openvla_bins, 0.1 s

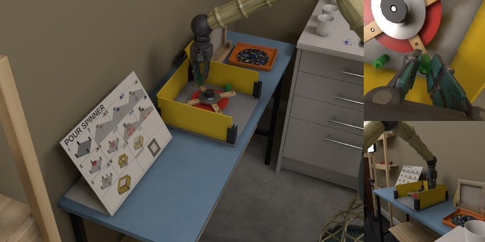R 77 -185 1897, 1 76 64, -92 -25 30, 21. Base. Camera 1173, -1 -77 -64

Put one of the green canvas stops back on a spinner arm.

128 128 128 128 128 128 91 128 128 128
